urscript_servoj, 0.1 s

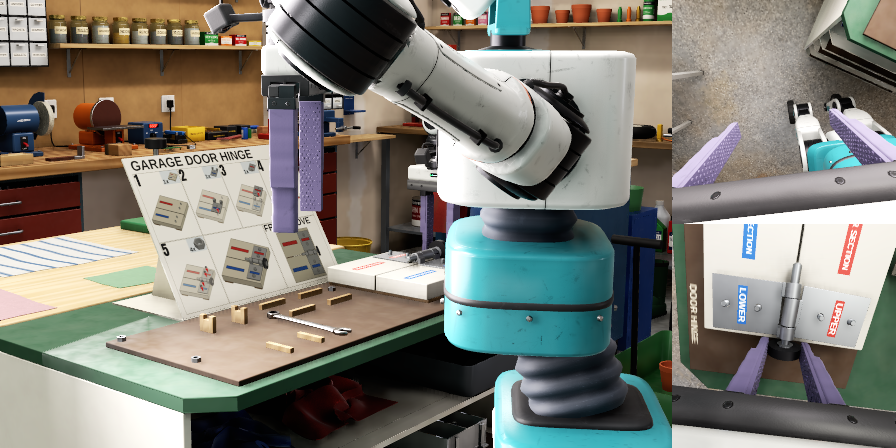R joints 100 112 -101 76 87 -87 -95, 184 -726 60, 0 0 -100, 86 -51 0, 44. L joints 126 59 -87 130 127 -103 76, 280 220 283, 0 0 -100, 0 -100 0, 128. Torso joints 394. Base. Camera 85 1201 437, 16 -97 -17, -99 -16 0
servoj([1.7371, 1.9619, -1.7701, 1.3303, 1.5222, -1.5108, -1.6616]) # right
rq_move(167) # right
servoj([2.1968, 1.0294, -1.5174, 2.2653, 2.2097, -1.7980, 1.3207]) # left
rq_move(0) # left
set_torso([0.394])
set_base([0.000, 0.000, 0.0000])

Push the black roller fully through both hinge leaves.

rq_move(143) # right
set_base([0.000, 0.000, 0.0003])
